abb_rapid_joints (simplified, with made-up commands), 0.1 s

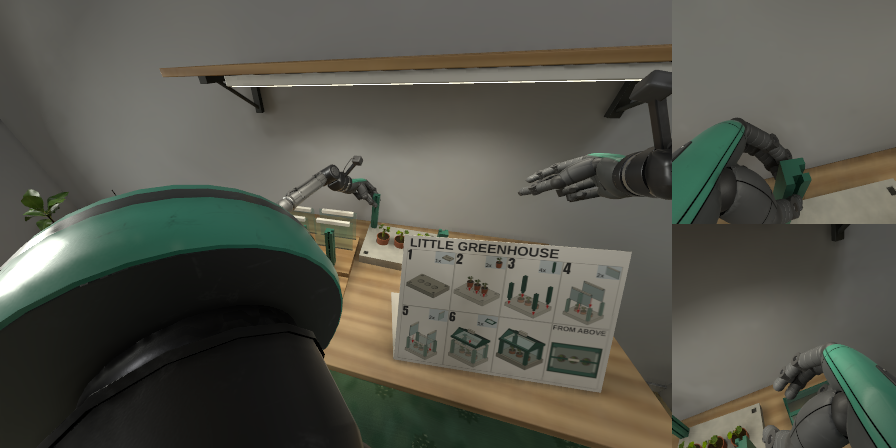R joints 94 3 -83 61 81 -40 70, 588 227 368, -12 73 -67, 99 15 -1, 35, tips 15 22 124, 24 72 125, 6 72 125, -10 40 66, -21 39 59. L joints 20 61 0 55 90 -46 13, 537 626 151, 45 -51 -73, -73 -68 3, 19, tips 15 -29 124, 24 -63 125, 7 -63 126, -10 -43 56, -22 -42 51. Torso joints 334. Base. Head 60 35. Camera 64 76 586, 39 70 -60, 86 -51 -4
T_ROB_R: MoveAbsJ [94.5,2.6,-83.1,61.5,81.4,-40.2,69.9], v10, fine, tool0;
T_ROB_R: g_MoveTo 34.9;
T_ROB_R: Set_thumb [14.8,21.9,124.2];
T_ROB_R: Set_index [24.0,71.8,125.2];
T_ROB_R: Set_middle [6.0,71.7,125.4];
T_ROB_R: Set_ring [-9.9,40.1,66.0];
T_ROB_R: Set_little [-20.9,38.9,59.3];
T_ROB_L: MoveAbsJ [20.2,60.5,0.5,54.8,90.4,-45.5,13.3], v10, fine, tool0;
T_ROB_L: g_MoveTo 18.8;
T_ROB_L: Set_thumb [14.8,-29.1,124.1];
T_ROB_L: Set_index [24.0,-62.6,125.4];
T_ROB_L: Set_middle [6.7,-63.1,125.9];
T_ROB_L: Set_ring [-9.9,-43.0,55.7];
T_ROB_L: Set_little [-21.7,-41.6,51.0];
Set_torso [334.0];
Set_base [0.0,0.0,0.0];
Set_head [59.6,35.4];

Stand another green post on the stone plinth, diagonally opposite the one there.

T_ROB_R: g_MoveTo 35.3;
T_ROB_R: Set_thumb [14.7,21.6,124.3];
T_ROB_R: Set_index [24.1,72.0,125.2];
T_ROB_R: Set_middle [6.0,71.9,125.4];
T_ROB_R: Set_ring [-9.9,40.2,66.1];
T_ROB_R: Set_little [-21.4,39.1,58.7];
T_ROB_L: MoveAbsJ [20.6,60.0,0.4,53.9,90.4,-45.4,12.5], v40, fine, tool0;
T_ROB_L: g_MoveTo 3.8;
T_ROB_L: Set_thumb [14.9,-42.8,120.3];
T_ROB_L: Set_index [22.9,-55.7,123.5];
T_ROB_L: Set_middle [6.0,-55.1,122.2];
T_ROB_L: Set_ring [-10.3,-42.5,55.8];
T_ROB_L: Set_little [-21.3,-41.6,51.0];
Set_base [0.0,0.2,0.0];
Set_head [59.5,35.4];
